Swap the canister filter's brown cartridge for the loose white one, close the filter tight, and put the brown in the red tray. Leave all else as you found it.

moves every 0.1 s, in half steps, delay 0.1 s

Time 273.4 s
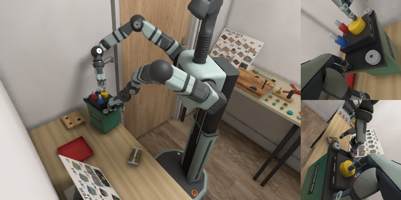C540 R441678484499600494526494404041t512500605i514570606m506537562r492534555e489599528 L463692449500600501600500495044t512500605i513423605m506463562r491466555e516598403

Ri499504500 L492470492i495493498
Ri499504500 L471472491i496492498
R501504496i499505500 L454484493
Ri499506500 L463494501i502502501
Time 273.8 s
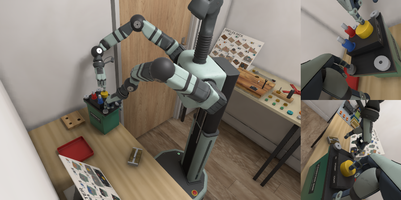C540 R442678484499600494526495404042t513500605i513572606m506537562r492534555e489599528 L459687447500600500600500497047t512500605i509416604m506463562r491466555e517596404

Ri499507500 L479498503i503505502
Ri499507499 L492500500
Ri499507499 Li502503501
Ri499506499
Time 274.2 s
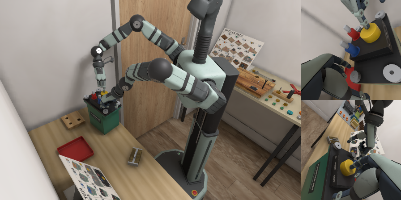C540 R441678485499600494526494404045t513500605i513577606m506537562r492534555e489599528 L454686448500600500600500497045t512500605i512420605m506463562r491466555e516597405

hold
hold
Ri500501500
Ri501500500 L506498500
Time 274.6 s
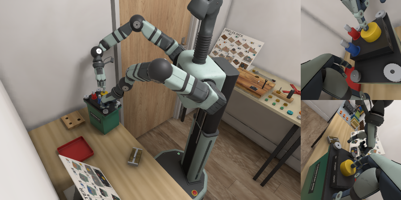C540 R441679484499600494526495404047t513500605i512581605m506537562r492534555e489599528 L454687448500600500600500497045t512500605i513421606m506463562r491466555e516597405

L508496500
Ri501499500
Ri501498500
Ri501498500 L502500499
Ri501498500
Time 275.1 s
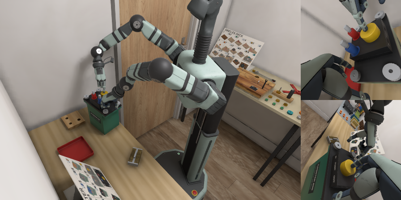C540 R441679484499600494526495404046t513500605i512581605m506537562r492534555e489599528 L455686448500600500600500497045t512500605i513421606m506463562r491466555e516596405

R504500499504500501500i501497501 L505500503
R507496498509502498500 L514498512
R507496498511502499500i501496501 L525496525
R506504500508500500500 L539494543
R506512501 L548496553500498498500
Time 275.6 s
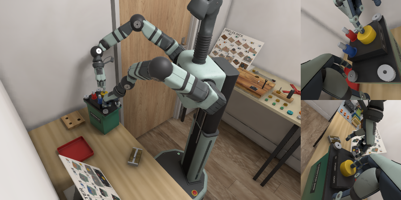C540 R441678484500600499525499403046t513500605i512580605m506537562r492534555e490597526 L457686451500600500600500497045t512500605i513421606m506463562r491466555e516596407

R503520505i501497501 L548504555
R502526507 L538516545
R500530506 L521526524
R501532502i503493501 L505526505
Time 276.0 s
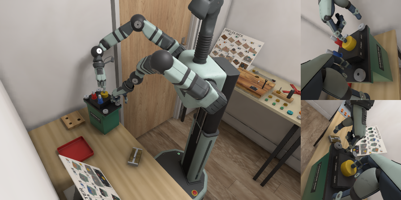C540 R442679485499600498525498403047t513500605i511582605m506537562r492534555e489598526 L467687462500600500600500498045t512500605i513421606m506463562r491466555e516594417

R502532500 L499516496
Ri504489502
R502530499i504488502
Ri504487502
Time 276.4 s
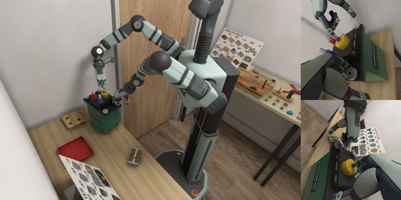C540 R442679485499600496525496403048t513500605i511584604m506537562r492534555e489599527 L468691464500600500600500498045t512500605i513421606m506463562r491466555e515596418

Ri504487502
Ri503486503
Ri503486503 L497498497
Ri503486503 L495500497
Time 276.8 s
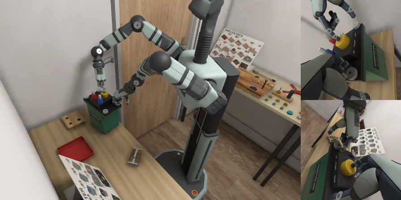C540 R441679484499600495525496403047t512500605i512582604m506537562r492534555e488599527 L468690463500600500600500498045t512500605i513421606m506463562r491466555e515597418

Ri503485502
Ri503484502
hold
Ri503483501
L507500504
Ri503483501 L522500518
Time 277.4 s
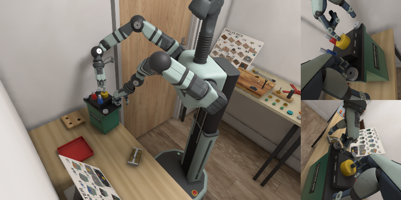C540 R441679484499600495525495403046t513500605i512581605m506537562r492534555e488599527 L467691463500600500600500498045t512500605i513421606m506463562r491466555e515597418

Ri503483501 L534500521e502498515
L538500512
Ri503483501 L537500493
L530500472i499506501
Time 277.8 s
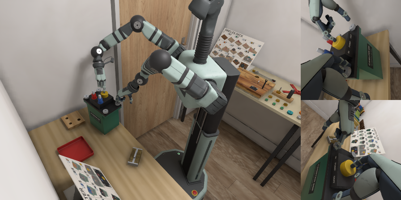C540 R441679484500600495525495403046t513500605i513580605m506537562r492534555e488599527 L474691467500600500600500498047t512500605i513417605m506463562r491466555e516596421

Ri503481502 L512500460500500500500i498507501
L491502452i497505500
Ri504480502 L472502464i497500499
Ri504480501 L462502486i498498499
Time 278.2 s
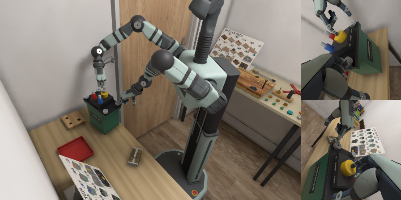C540 R442679484499600495525496403046t513500605i512580605m506537562r492534555e488599527 L477690460500600500600500497043t512500605i513426606m506463562r491466555e517594415

L463500507i499496499
L473500526i500495500
L489500536
L506500541
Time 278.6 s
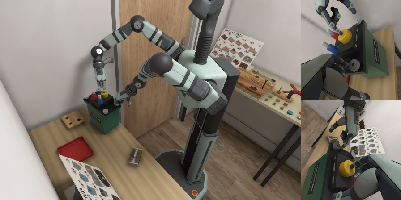C540 R441678483499600495525496403045t513500605i513578606m506537562r492534555e488599527 L470691460500600500600500498044t512500605i511423605m506463562r491466555e515596415

Ri503483501 L523500533i502501500
L535500517i503504501
L538500497
Ri502482501 L531500475i501508502
